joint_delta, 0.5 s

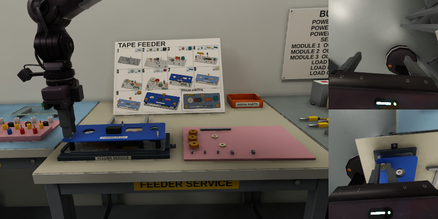R joints 66 -10 -97 26 -68 -8 86, 551 7 73, 0 0 -100, 64 -77 0, 16. L joints 74 58 -94 85 -72 -7 115, 485 356 158, 0 0 -100, 0 -100 0, 110. Torso joints 945. Base. Camera -14 278 307, 63 -71 -31, -76 -65 -4

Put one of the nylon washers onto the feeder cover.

R488470489441514515476484 L500499500499500501499500 B500500500
